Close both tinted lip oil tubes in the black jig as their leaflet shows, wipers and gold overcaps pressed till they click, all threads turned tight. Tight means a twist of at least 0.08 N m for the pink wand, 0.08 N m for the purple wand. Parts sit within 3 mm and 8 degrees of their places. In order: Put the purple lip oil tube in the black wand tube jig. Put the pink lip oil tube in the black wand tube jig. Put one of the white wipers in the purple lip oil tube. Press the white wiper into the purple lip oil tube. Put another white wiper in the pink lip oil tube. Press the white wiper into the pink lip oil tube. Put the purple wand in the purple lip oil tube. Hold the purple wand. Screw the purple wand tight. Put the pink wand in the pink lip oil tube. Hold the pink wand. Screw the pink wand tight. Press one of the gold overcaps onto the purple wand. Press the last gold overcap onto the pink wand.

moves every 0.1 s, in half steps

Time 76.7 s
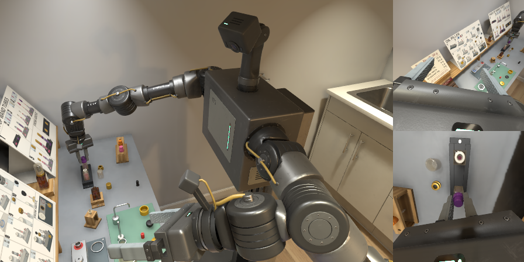C533 R367727522500600500420501439023e426639517 L474606330412542523539536585110e579619302

hold
hold
R502488501500498500504e499490510
R503470503500494500500e493476523
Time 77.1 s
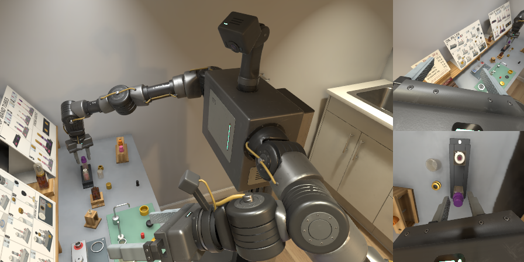C533 R367726522500600501421500439042e425639517 L474607330412542523539536585110e579619302

R507454504498488499500e496464557
R515460507498460499500e500470592
R517468514499426502500e505474607
R521482518499404502500e510468596
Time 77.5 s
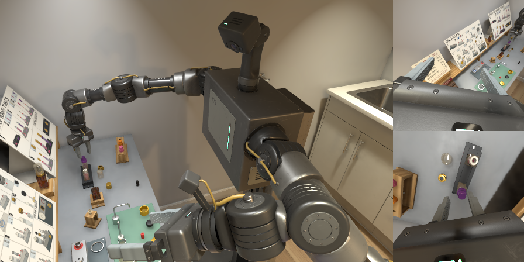C533 R369719523500600500439500421042e425633533 L474606330412542523539536585110e579619302

R527490518500396500500e507462575
R534498516500394497500e509468557
R529498515500396497500
R530500518498394499500
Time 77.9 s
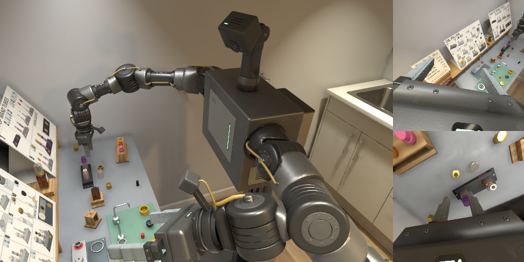C533 R374718527500600500508500400042e427627545 L474606330412542523539536585110e579619302

R528500519500394500500
R528500519500394500500
R527500518500396500500
R527500518498394499500
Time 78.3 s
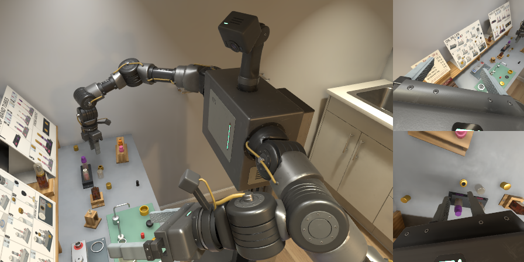C533 R380718531500600500578500438042e430623554 L474606330412542523539536585110e579619302

R528498516498394499500
R528500516500394500500
R528500519500394500500e509476526
R528500519500394500500e508474525
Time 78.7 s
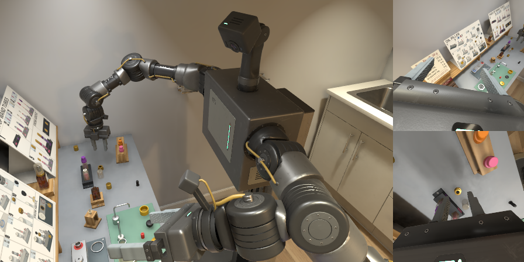C533 R386718534500600500600500508042e432619560 L474606330412542523539536585110e579619302

R527498518500394500500e509474523
R528500516500396500500e513484525
R528500519500394500500e515490529
R528500519498394499500e515498531
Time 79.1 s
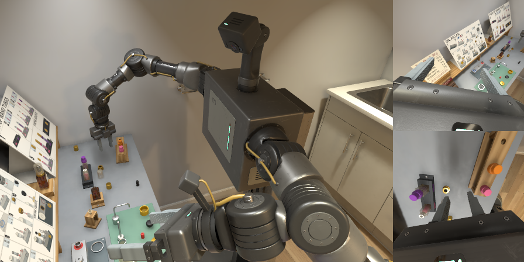C533 R391718538500600500575500566042e435615565 L474607330412542523539536585110e579619302

R527498518500394500500e518498528
R527500518500394500500e518502528
R528500519500394500500e518500531
R527500518498394499500e518502528
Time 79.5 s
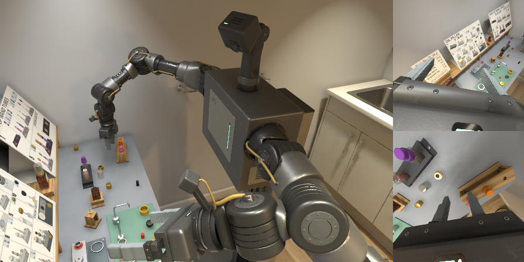C533 R396718541500600500512500599042e439615571 L474606330412542523539536585110e579619302

R530500518500394500500e519500530
R528500516500394500500e518498526
R527500518500394500500e519504527
R527500518500400500500
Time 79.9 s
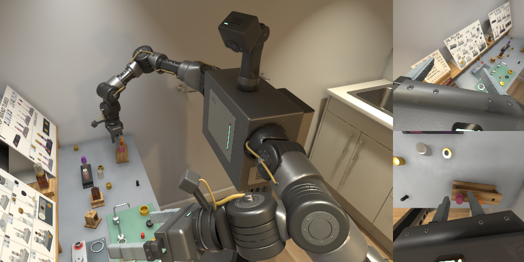C533 R403718545500600500434500576042e442615576 L474606330412542523539536585110e579619302

R525500516500408500500
R518500513500424500500e514502517
R513500509500440500500e511504515
R510500506498464499500e509504511
